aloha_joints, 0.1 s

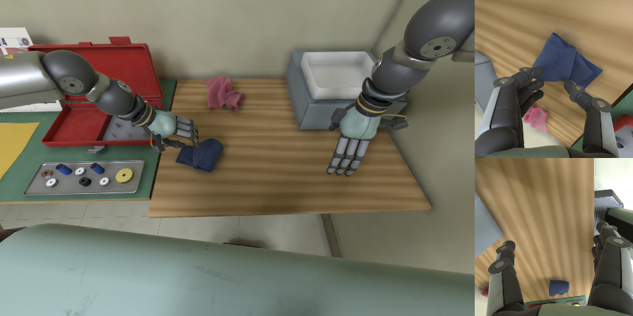R joints 126 47 -120 123 -75 19 -15, 449 -232 164, 1 0 -100, -100 3 -1, 126, tips 0 -76 145, 23 74 147, 0 73 147, -23 74 147. L joints 112 70 -117 128 -51 6 73, 461 207 108, 19 -45 -87, -21 85 -48, 32, tips 0 26 145, 23 -24 147, 0 -24 147, -23 -24 147. Torso joints 673. Base. Camera 123 9 585, 52 6 -85, 11 -99 0
[1.950, 1.222, -2.049, 2.231, -0.895, 0.112, 1.274, 0.26, 0.000, 0.026, 0.145, 0.023, -0.024, 0.147, 0.000, -0.024, 0.147, -0.023, -0.024, 0.147, 2.207, 0.813, -2.089, 2.148, -1.302, 0.328, -0.267, 1.00, 0.000, -0.076, 0.145, 0.023, 0.074, 0.147, 0.000, 0.073, 0.147, -0.023, 0.074, 0.147, 0.673, 0.000, 0.000, 0.000]

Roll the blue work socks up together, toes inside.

[1.962, 0.991, -2.034, 2.208, -1.019, 0.065, 1.342, 0.26, 0.000, 0.025, 0.145, 0.023, -0.024, 0.147, 0.000, -0.024, 0.147, -0.023, -0.025, 0.147, 2.209, 0.815, -2.089, 2.152, -1.303, 0.328, -0.265, 1.00, 0.000, -0.076, 0.145, 0.023, 0.074, 0.147, 0.000, 0.074, 0.147, -0.023, 0.074, 0.147, 0.673, 0.000, 0.000, 0.000]
